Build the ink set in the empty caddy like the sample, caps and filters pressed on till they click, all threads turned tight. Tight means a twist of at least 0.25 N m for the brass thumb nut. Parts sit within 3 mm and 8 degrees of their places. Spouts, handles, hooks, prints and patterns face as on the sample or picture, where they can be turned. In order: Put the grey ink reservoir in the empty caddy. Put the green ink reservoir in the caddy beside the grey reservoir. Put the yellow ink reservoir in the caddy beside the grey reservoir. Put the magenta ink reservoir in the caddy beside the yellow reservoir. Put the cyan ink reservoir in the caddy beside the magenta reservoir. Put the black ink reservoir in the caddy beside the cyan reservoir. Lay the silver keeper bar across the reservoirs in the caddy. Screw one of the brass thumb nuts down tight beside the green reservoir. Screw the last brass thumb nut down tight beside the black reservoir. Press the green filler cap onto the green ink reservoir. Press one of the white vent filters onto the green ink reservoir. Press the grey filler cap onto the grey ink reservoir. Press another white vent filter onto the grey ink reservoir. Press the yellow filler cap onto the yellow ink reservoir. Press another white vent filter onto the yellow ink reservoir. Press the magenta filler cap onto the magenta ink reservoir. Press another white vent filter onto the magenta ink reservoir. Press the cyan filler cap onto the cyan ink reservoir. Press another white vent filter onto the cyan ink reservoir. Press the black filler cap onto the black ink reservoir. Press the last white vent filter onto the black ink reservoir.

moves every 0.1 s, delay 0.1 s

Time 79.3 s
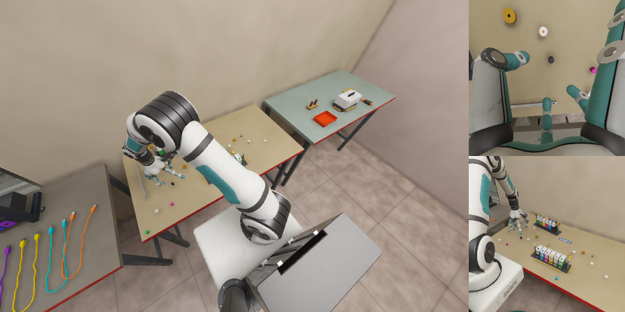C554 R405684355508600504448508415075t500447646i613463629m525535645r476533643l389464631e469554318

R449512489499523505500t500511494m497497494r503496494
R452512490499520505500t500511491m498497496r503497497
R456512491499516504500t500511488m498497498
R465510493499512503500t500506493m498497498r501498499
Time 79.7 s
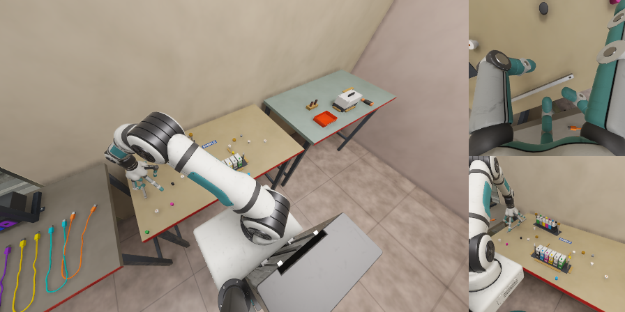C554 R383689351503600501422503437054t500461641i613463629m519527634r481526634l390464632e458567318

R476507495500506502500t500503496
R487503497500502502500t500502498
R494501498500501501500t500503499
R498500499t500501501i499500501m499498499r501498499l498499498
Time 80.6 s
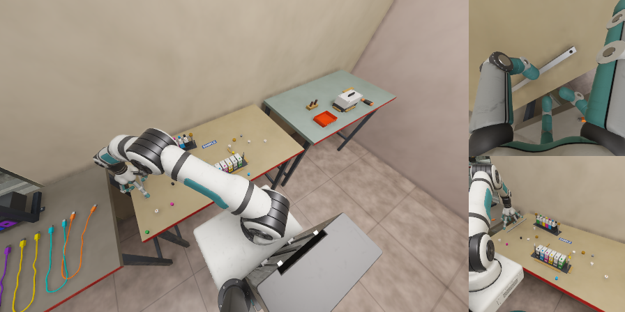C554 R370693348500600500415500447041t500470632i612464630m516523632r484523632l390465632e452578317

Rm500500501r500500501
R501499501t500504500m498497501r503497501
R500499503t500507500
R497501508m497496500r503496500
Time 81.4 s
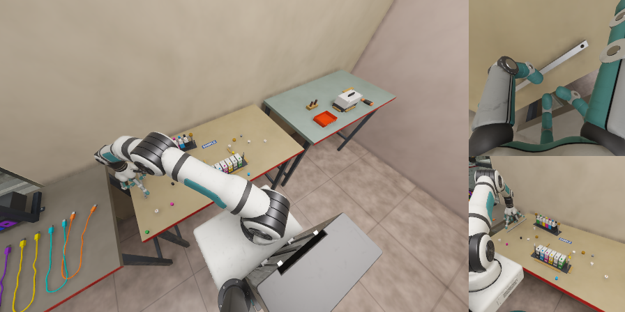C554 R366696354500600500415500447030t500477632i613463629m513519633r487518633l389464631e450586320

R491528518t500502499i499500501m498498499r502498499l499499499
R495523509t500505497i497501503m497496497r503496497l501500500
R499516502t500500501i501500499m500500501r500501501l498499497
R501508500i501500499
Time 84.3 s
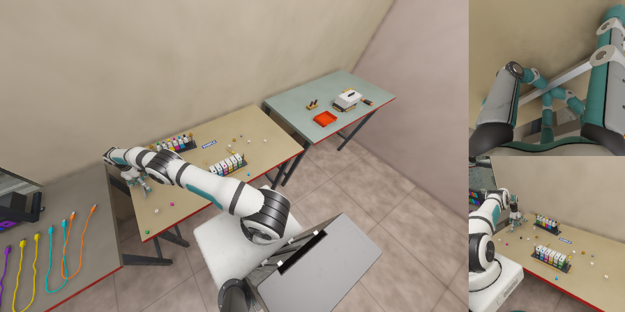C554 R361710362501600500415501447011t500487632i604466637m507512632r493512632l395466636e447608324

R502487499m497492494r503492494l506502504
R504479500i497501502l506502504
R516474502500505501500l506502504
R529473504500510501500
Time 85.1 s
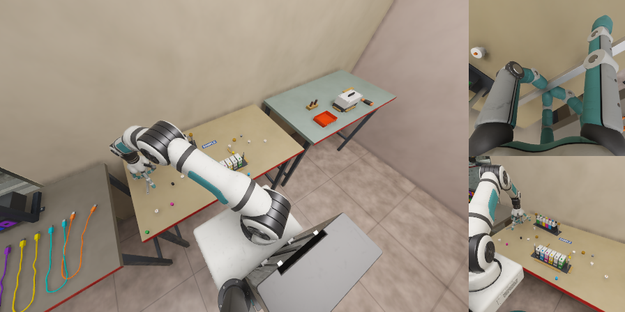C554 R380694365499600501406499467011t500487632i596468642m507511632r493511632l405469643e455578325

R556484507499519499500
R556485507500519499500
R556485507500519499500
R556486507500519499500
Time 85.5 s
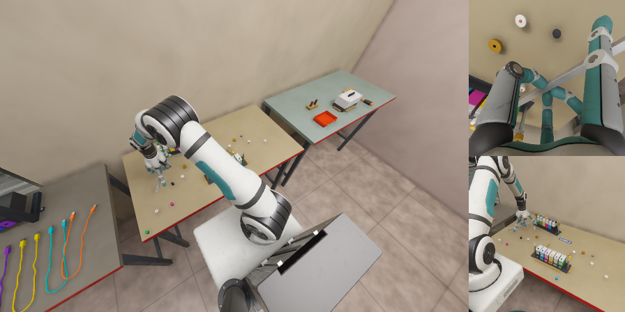C554 R406687368499600500400499499011t500487632i596468642m507511632r493511632l405469643e471557326

R557487507500519500500m498491494r502491494
R557488507500519500500
R556489508500519499500
R556489508499519499500
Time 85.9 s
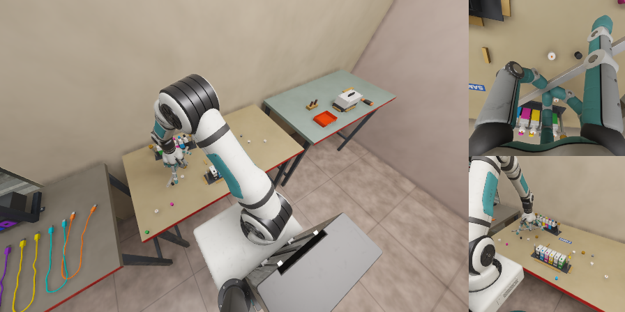C554 R427683372499600501403499524011t500487632i596468642m507511632r493511632l405469643e481548326

R557490507499519499500
R557491507500519500500
R557492508500520500500
R557493508500520499500
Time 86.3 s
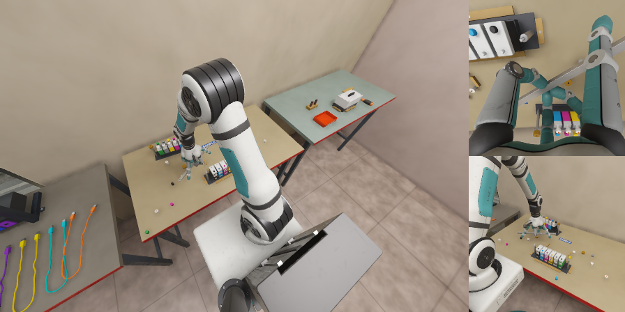C554 R451679375499600500414499551011t500487632i596468642m507511632r493511632l405469643e494540325

R557495508500519499500
R557496507500519499500
R555499507500519499500
R550503507500517499500
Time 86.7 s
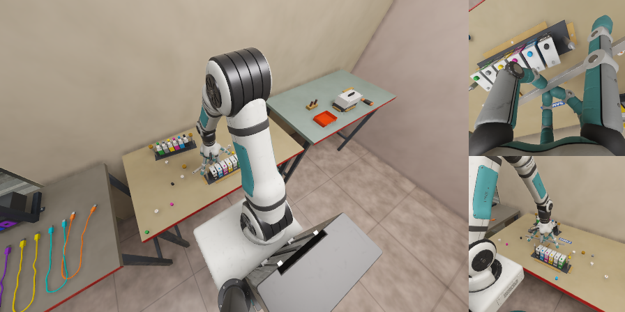C554 R475677379500600500432500574011t500487632i596468642m507511632r493511632l405469643e505535324

R539507505500513499500
R525510503501508500500
R513509501501504500500t500509494m499490494r501490494
R506506500500502499500
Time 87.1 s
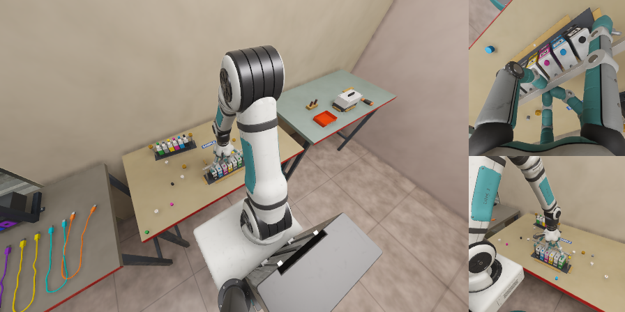C554 R489681381499600500446499584011t500487632i596468642m507511632r493511632l405469643e511534327

R502503500
hold
hold
hold
hold
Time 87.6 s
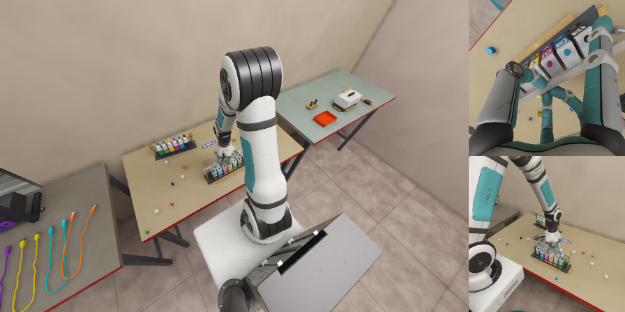C554 R490682381500600500447500585010t500487632i597468642m507511632r493511632l405469643e511535328

R501500499
R501501499
R500503499500500501500
R500505500
R501507499
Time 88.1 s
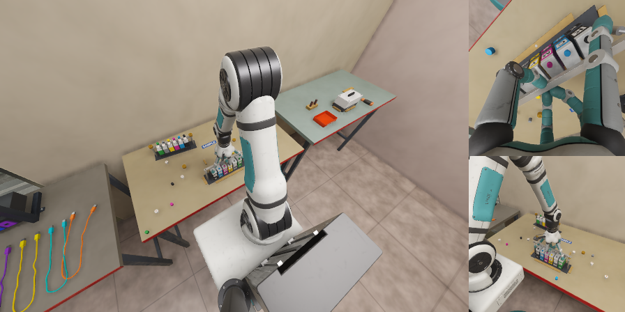C554 R490683381500600500447500585010t500487632i597468642m507511632r493511632l405469643e511536329

R501507499
R501504499
R501502499
hold
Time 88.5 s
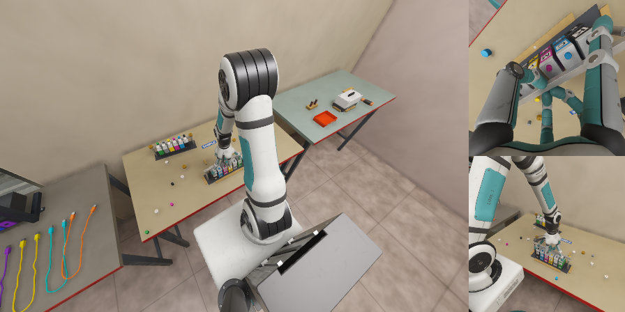C554 R490686381500600500447500585010t500487631i597468642m508511632r493511632l405469643e510537331

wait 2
Rt500506496m502493496r499493495
Rt500504498m503494498r498494497
R501500500t500503499m502496498r498495498
Rt500502499m501497498r499496498
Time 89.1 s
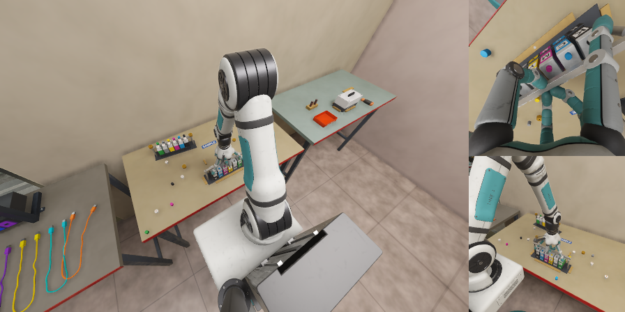C554 R490687381500600500447500585011t500487632i597468642m508511632r492511632l405469643e510537332

R501501499t500502499i504499497m501498499r499497499l499500499
Rt500502499i505499496r500498499l498499498
R501501499t500502499i506498495m500499499l497499498
Ri507498495r500499499l497499498
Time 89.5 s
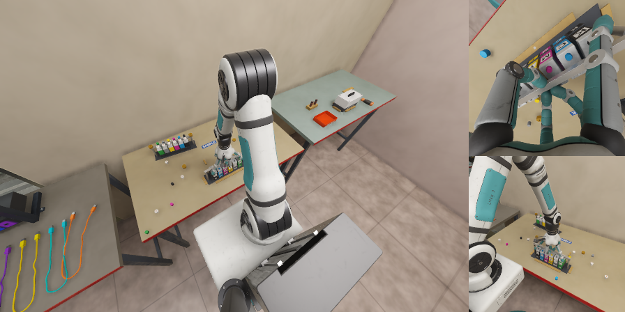C554 R490687381500600500447500585012t500486633i597468642m509511632r492511633l405469642e510538332

R501501500t500501499i508497494l496499498
R501501500i508497494l496499497
R501501500m500499500l496499497
R501501500i505499496l497499497
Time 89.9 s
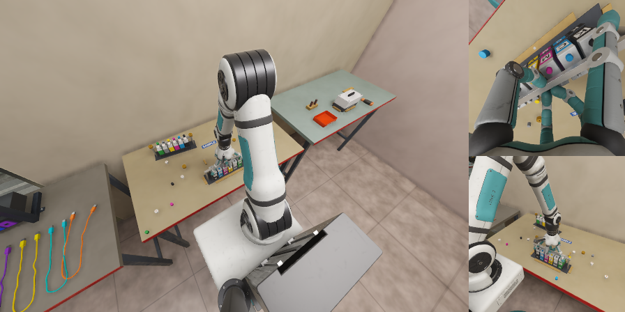C554 R490688381500600500447500585012t500486633i602467638m509511632r492511632l400468640e510538333

R501501499i503499497l497499498
R501501499l497499498
Ri503499497
hold
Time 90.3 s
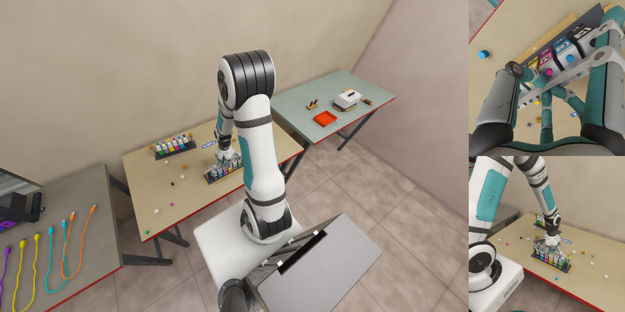C554 R490689381500600500447500585012t500486633i604466637m509511633r492511632l397466637e509538333

hold
Ri503499498r500499500
Rt500499500i501500500m500499500r500499500
Rm500501500r500501500
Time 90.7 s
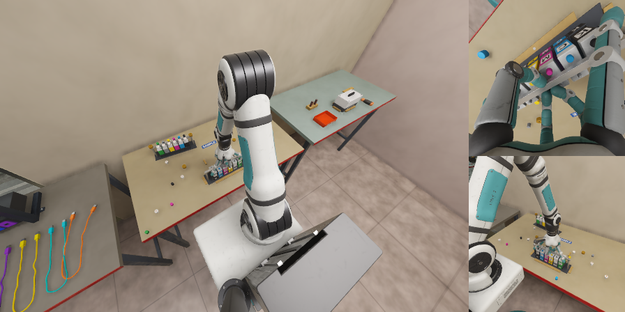C554 R490689381500600500447500585012t500485633i605466636m509511633r492511632l396466636e509538333

Rt500499500i499500501m501501500r499501500
Rt500499500m501502500r499502500
Rt500498500m502502500r498502500
Rt500495500m503504500r497504500
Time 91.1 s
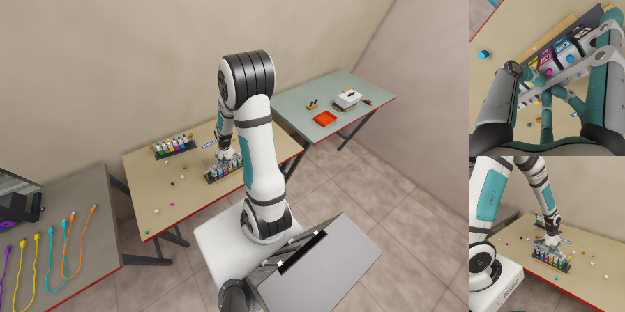C554 R490689381500600500447500585015t500484633i603466637m510513632r491512632l396466636e509538333

Rr497504500
Rr497504501
Rr497504501
R501498500m502502501
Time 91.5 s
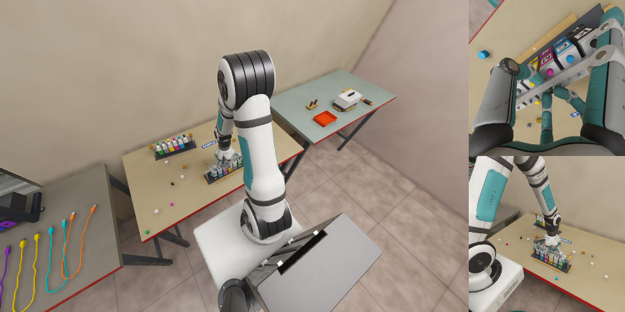C554 R490689381500600500447500585022t500480633i603466637m511515632r489515631l396466636e509538333

R501497500
R501493500r499501501
R501487499i504499497m500500501r501499501l496499497
R501481499i507498494m499500500l494498495
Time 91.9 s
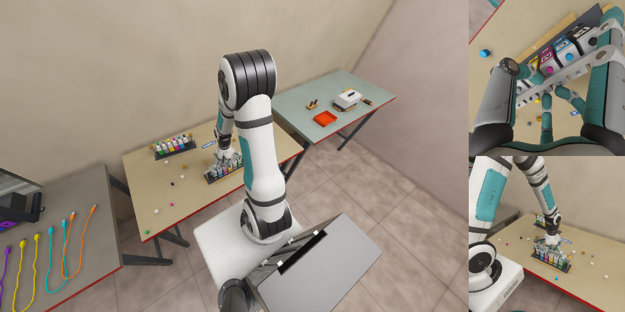C554 R490686381500600500447500585026t500480633i604466637m513517633r487517632l395466636e510537331

R501478499l493498494
R501478499
R501480500i504499497l497499497
R501484500l498499498
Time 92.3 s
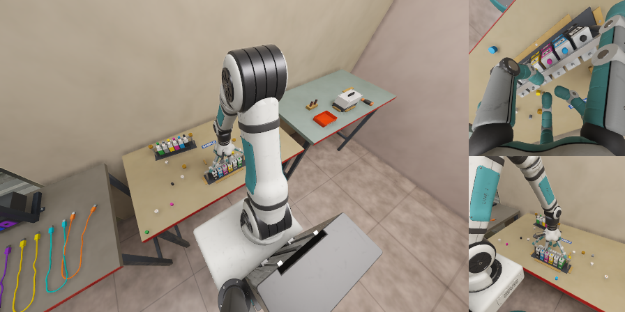C554 R490677381500600500447500585025t500479633i609465633m512517633r488516633l389464630e513533324

R501490500i504499496
R501495499
hold
hold
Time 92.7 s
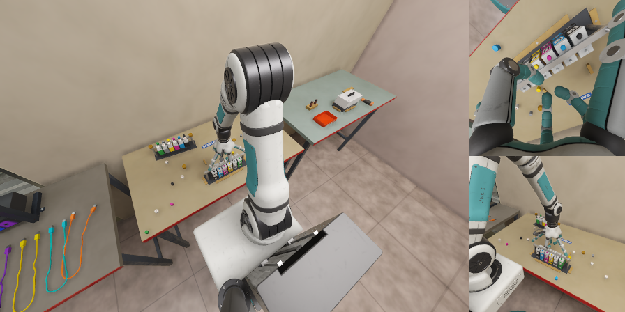C554 R490674381500600500447500585025t500479633i612464630m512517633r488516633l388463629e514532322

hold
Rt500492506i497501503m504506506r495507506l503501503
Rt500474515i488504510m517524516r482524516l512504510
Rt500449516i479507515m532544516r468544516l521507515
Rt500446508i477507514m533545508r467545508l523508514
Rt500458499i483505509m525534498r475534498
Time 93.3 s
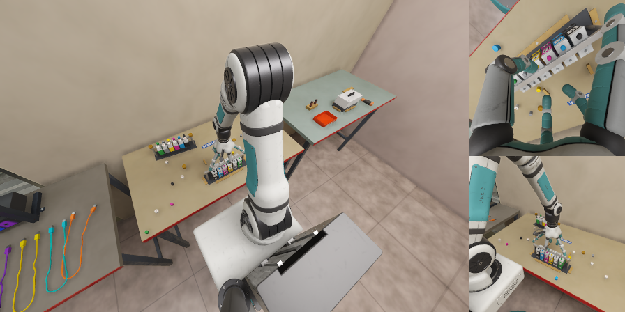C554 R490674381500600500447500585100t500442651i598468641m534547651r466547651l402468640e514532322

Rt500477496i491503504m513518496r487518496l509503504
Rr494508497
hold
R501499500t500505499i498501500m499499499r500500499l503501500
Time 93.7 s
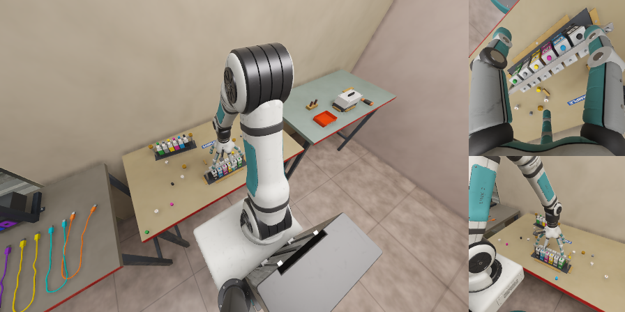C554 R490674381500600500447500585158t500411647i586472646m552572647r448572647l414472646e514532322

R501499501t500510500i495502500m497496500r503496500l506502500
R502499503t500512500i492503500m495493500r505493500l508502500
R503500508500499500500t500510500i491503500m494492500r506492500l509503500
R505500515500497500500i490503500m494492500r506492500l510503500
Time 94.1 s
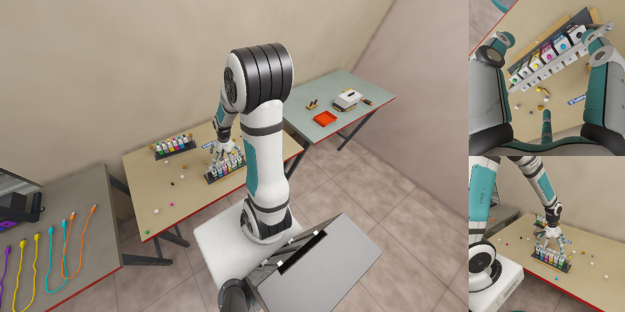C554 R490674382500600500447500585150t500420647i580474647m549568647r450568647l420474647e514532323

R507501525500493500500t500505500i490503500m494492500r506492500l510503500
R508502534500490500500t500504500i490503500m494492500r506491500l510503500
R509504540500485500500t500504500i489503500m494491500r507491500l510503500
R510505542500481500500t500505500i489503500m494491500r507491500l511504500
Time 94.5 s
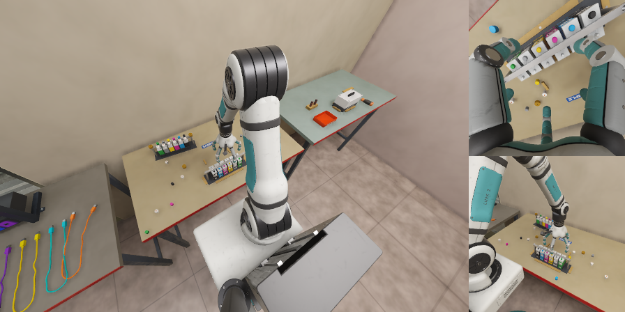C554 R492675392500600500439500579128t500428647i568478647m542558647r458558647l432478647e513535330

R510506541501479500500t500507500i489503500m494491500r507491500l511504500
R509507541501478500500t500508500i489504500m493491500r507491500l511504500
R509508540501477500500t500508500i489504500m493491500r507491500l511503500
R509510539501476500500t500508500i489504500m493491500r507491500l511503500
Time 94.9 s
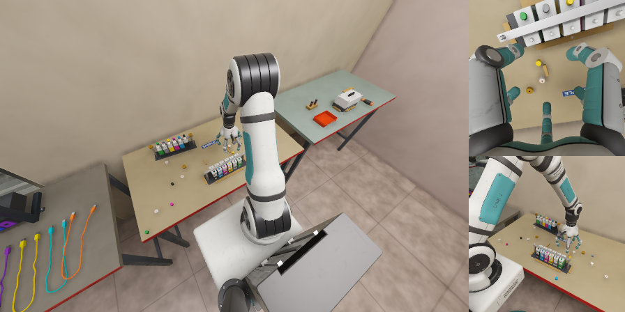C554 R496678411500600500418500557105t500435647i555482647m535547647r466547647l445482647e514543341

R509512539501475500500t500508500i489504500m493491500r507490500l511504500
R509514538500475500500t500508500i489504500m493491500r507490500l512504500
R508517536500475500500t500509500i489504500m493490500r507490500l512504500
R507520533501476500500t500510500i493502500m494491500r503495500l510503500
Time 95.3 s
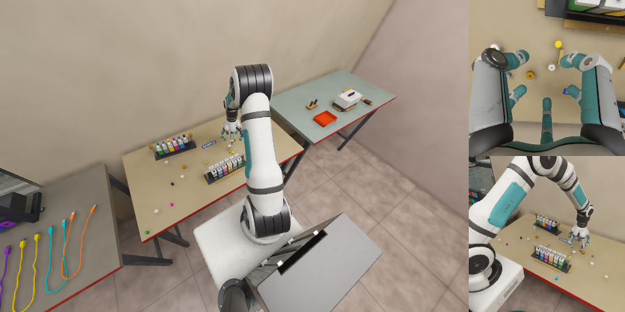C554 R499684428500600499403500523080t500445647i543486647m526537647r474536647l458486647e514554353

R506522527501480500500t500511500i494502500m497495500r503495500l505501500
R505522520501485500500t500512500i496501500m498497500r502496500l503501500
R503518511501491500500
R502513504501496500500t500506500
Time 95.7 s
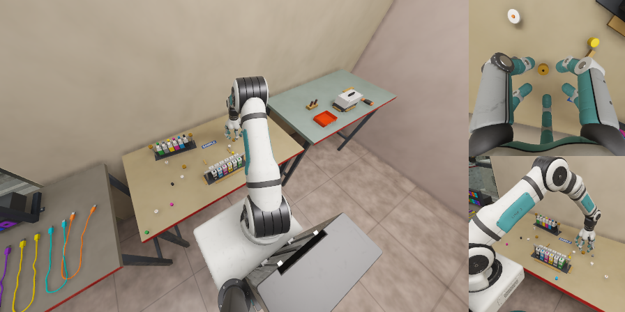C554 R501693440500600499400500493060t500458647i534489647m521529647r479529647l466489647e515567362

R501508500t500503499i496501499m497497499r503497499l504501499
R500504500t500503500i499500500m499499500r501500500l501500500
Rt500502500
Rm501501500r499501500l499500500
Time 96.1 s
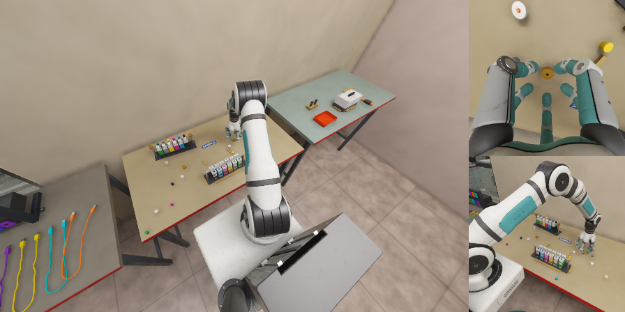C554 R502698442500600500401500490051t500465647i531490647m519527647r481527647l469490646e515570364

hold
Rl499500500
hold
R500499499500499500500
R500500499t500505500i496501500m498497500r502497500l503501500
R500502499t500506500i495502500m497496500r503496500l505501500
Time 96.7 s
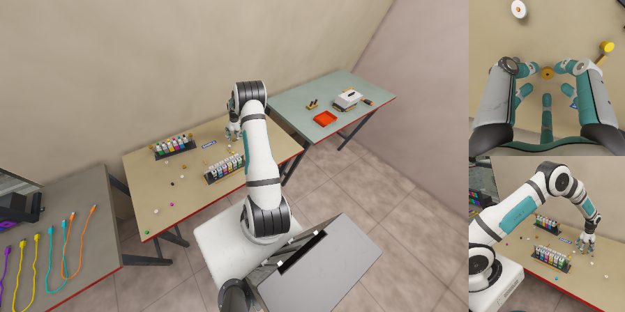C554 R502698442500600500401500489052t500466647i532490647m520528647r480527647l468490647e515570364

R500506499t500506500i495502500m497496500r503496500
R500510499t500506500i495502500m497495500r503496500l505502500
R500513499t500506500i495502500m497495500r503496500l505502500
R500515499t500506500i494502500m497495500r503496500l505502500
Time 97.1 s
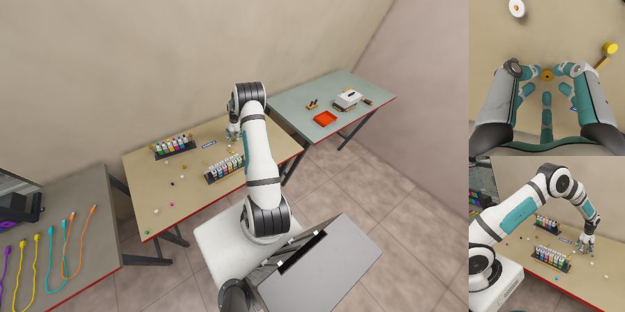C554 R501701442500600500401500489041t500473647i527491647m517524647r483523647l473491647e514572365

R500512499t500506500i494502500m496495500r503496500l505502500
R501507499t500506500i494502500m496495500r503496500l505502500
R501503499t500506500i494502500m496495500r503496500l505502500
Rt500506500i494502500m496495500r503495500l505502500
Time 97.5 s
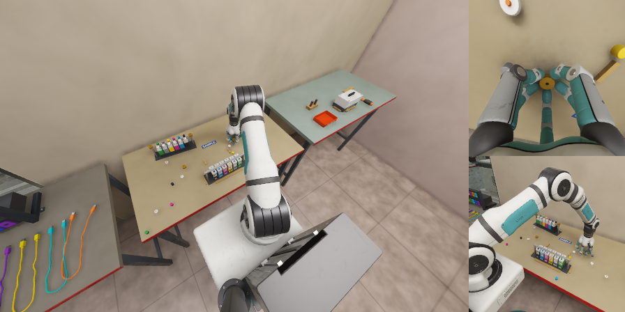C554 R502706441500600500401500489026t500481647i519494647m513517647r487518647l479493647e514575367

R500499499t500503499i494502499m499499499r503495499l505501499
Rt500501499i499500499r501499499l506501500
Rt500509495i490503494m493490494r507492494l509503495
Rt500515492i481506488m488483489r512485489l517505490
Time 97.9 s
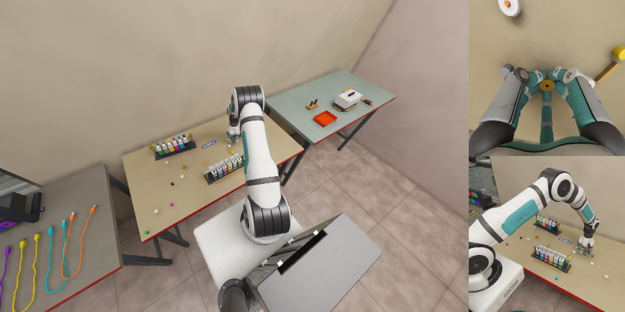C554 R501706442500600500401500489023t500483648i517495648m512517647r487517648l482494647e514575367

Rt500515492m488483489l516505489
hold
hold
R500498499t500513493
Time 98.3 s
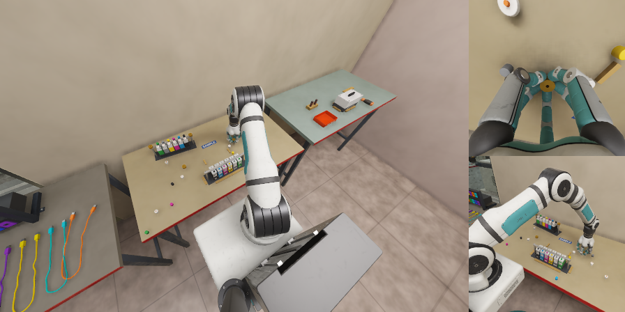C554 R501707441500600500401500489020t500485647i516495647m511515647r488516646l483496646e514575367

R499498499i483507490
hold
hold
hold
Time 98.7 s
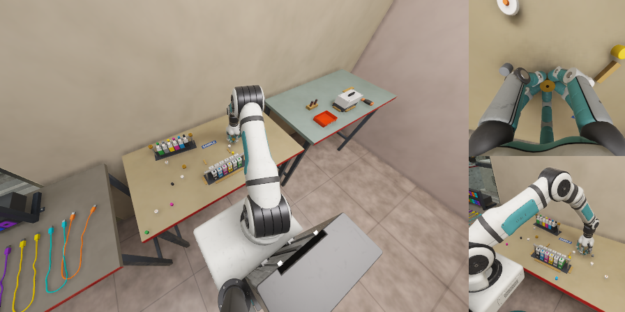C554 R501706441500600500401500489020t500485647i516495647m511515647r488516646l483496646e514575367

R501497499
R501494499
R501488498
R501480495500497500500
R504471486500488500500i483508490l516503491
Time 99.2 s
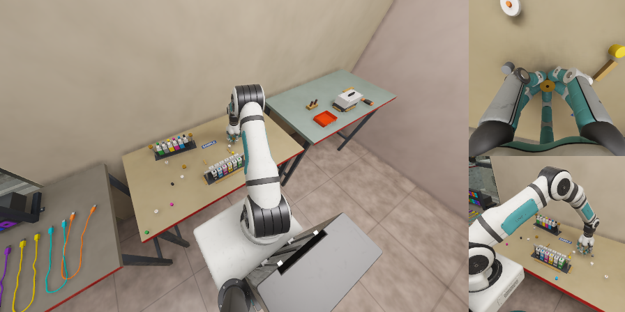C554 R501704441500600500401500489020t500485647i516495647m511515647r488516646l483496646e514574366

R508465476500479500500
R511464468500472500500
R512466464500469500500t500514492i482508488m488483488r513485489l517504490
R512470462500467500500t500516491i479508486m487481487r514483488l519504488
